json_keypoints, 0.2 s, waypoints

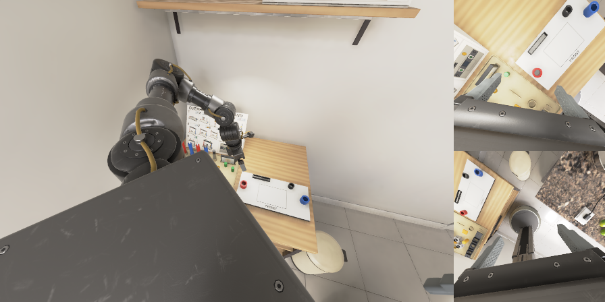R 351 -160 536, 0 0 -100, 0 -100 0, 110. L 407 433 223, 26 -10 -96, -35 -94 0, 110. Base. Head 58 49. Camera 92 67 834, 35 56 -75, 85 -53 0
{"right": {"points": [351.3, -160.3, 656.2, 351.3, -95.2, 536.3, 351.3, -225.2, 536.1]}, "left": {"points": [375.1, 445.4, 338.3, 383.8, 372.3, 223.3, 429.5, 494.1, 223.0]}, "base": [0.0, 0.0, 0.000], "head": [1.008, 0.848]}

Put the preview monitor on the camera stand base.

{"right": {"points": [351.6, -160.6, 656.0, 351.5, -95.4, 536.1, 351.5, -225.4, 535.9]}, "left": {"points": [376.1, 464.4, 321.4, 399.7, 394.0, 206.9, 423.5, 521.8, 207.0]}, "base": [-0.1, 0.0, 0.000], "head": [1.006, 0.849]}
